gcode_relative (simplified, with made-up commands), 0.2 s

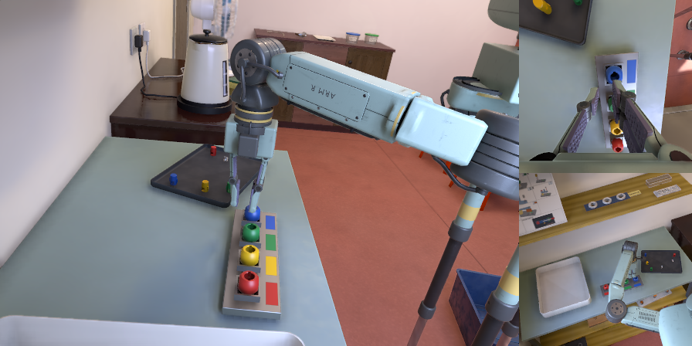R 657 206 78, 0 0 -100, -100 -4 0, 22. Camera 578 837 440, 8 -90 -44, -98 -14 11

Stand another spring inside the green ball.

G91 G1 X14.4 Y-49.5 Z0.0
